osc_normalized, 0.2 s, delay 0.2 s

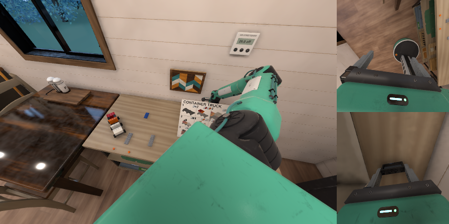R 301 -797 33, -1 -1 -100, 68 -73 0, 64. L 390 372 501, 0 0 -100, 0 -100 0, 110. Base. Head -46 49. Camera 107 -57 797, 46 -47 -75, -72 -70 0

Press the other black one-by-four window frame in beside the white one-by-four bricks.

[0.033, 0.021, 0.092, 0.004, 0.003, -0.028, 0.09, 0.000, 0.000, 0.000, 0.000, 0.000, 0.000, -1.00, 0.000, 0.000, 0.000, 0.000, 0.000]
